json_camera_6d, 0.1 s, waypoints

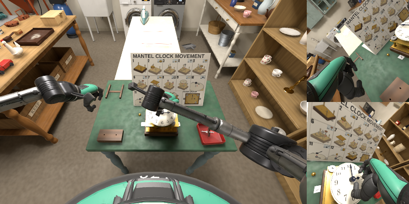R 46 35 588, -1 61 79, 59 -64 50, 17, tips 17 24 107, 17 70 108, 6 43 74, -10 41 65, -22 40 58. L -252 9 575, -1 62 79, -26 76 -60, 18, tips 17 -24 106, 17 -70 108, 6 -44 74, -10 -40 66, -22 -39 60. Base. Head 0 52. Camera 1488, 0 -62 -78
{"right": {"position": [0.046, 0.035, 0.588], "rotation": [-0.810, -0.469, 0.353, 0.587, -0.637, 0.500], "gripper": 0.017, "thumb": [0.017, 0.024, 0.107], "index": [0.017, 0.070, 0.108], "middle": [0.006, 0.043, 0.074], "ring": [-0.010, 0.041, 0.065], "little": [-0.022, 0.040, 0.058]}, "left": {"position": [-0.252, 0.009, 0.575], "rotation": [0.967, 0.205, -0.152, -0.255, 0.761, -0.597], "gripper": 0.018, "thumb": [0.017, -0.024, 0.106], "index": [0.017, -0.070, 0.108], "middle": [0.006, -0.044, 0.074], "ring": [-0.010, -0.040, 0.066], "little": [-0.022, -0.039, 0.060]}, "base": [0.000, 0.000, 0.000], "head": [0.002, 0.899]}

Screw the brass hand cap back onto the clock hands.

{"right": {"position": [0.046, 0.030, 0.582], "rotation": [-0.807, -0.471, 0.356, 0.590, -0.634, 0.499], "gripper": 0.018, "thumb": [0.017, 0.024, 0.107], "index": [0.017, 0.069, 0.108], "middle": [0.006, 0.044, 0.073], "ring": [-0.010, 0.041, 0.066], "little": [-0.022, 0.040, 0.058]}, "left": {"position": [-0.252, 0.009, 0.575], "rotation": [0.967, 0.205, -0.152, -0.255, 0.761, -0.597], "gripper": 0.018, "thumb": [0.017, -0.024, 0.106], "index": [0.017, -0.070, 0.108], "middle": [0.007, -0.043, 0.074], "ring": [-0.010, -0.040, 0.066], "little": [-0.022, -0.039, 0.060]}, "base": [0.000, 0.000, 0.000], "head": [-0.011, 0.887]}
